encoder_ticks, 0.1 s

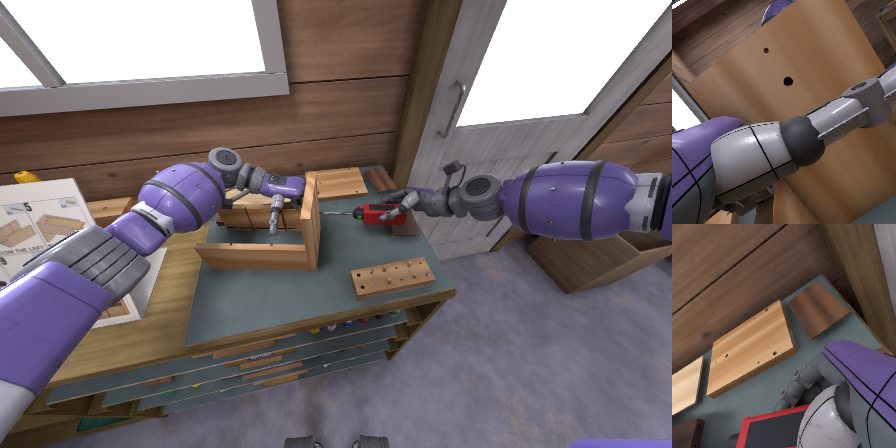R joints -66 129 58 91 152 -11 23, 564 -116 92, -8 89 -45, 91 -12 -40, 35, tips 4 20 123, 21 68 124, 4 72 125, -13 76 122. L joints 81 29 -55 56 119 -72 -85, 566 73 71, -1 -42 -91, 1 91 -43, 10, tips 123 -19 41, 21 -44 58, 6 -45 59, -11 -52 75. Torso joints 440. Base. Head 0 49. Camera 159 -1 500, 66 0 -75, 0 -100 0
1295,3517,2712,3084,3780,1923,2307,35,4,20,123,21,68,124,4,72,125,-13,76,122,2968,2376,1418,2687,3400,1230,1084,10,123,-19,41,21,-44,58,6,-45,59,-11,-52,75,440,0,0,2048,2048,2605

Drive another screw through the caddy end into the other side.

1295,3528,2714,3088,3760,1926,2339,20,18,58,111,20,51,119,4,60,122,-12,70,121,2965,2363,1409,2674,3389,1237,1076,11,124,-19,41,21,-44,59,6,-45,60,-11,-52,75,439,0,0,2048,2046,2603
